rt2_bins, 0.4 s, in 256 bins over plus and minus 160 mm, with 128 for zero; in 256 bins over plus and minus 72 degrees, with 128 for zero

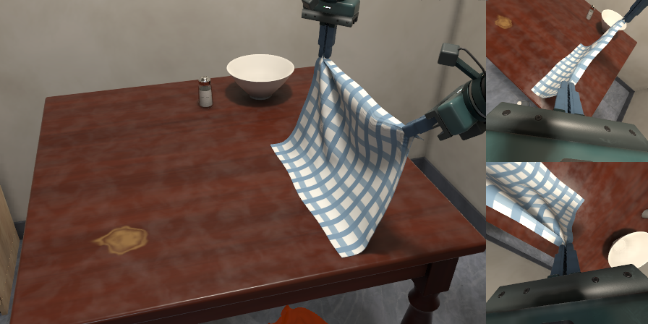R 373 -613 232, 3 -3 -100, 75 -66 4, 3. L 363 -252 238, 35 -64 -68, -85 -52 6, 2. Camera 806 380 664, -20 -80 -56, -97 24 -1

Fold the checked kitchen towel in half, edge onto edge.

0 125 134 177 122 124 125 245 136 134 178 130 123 126 246
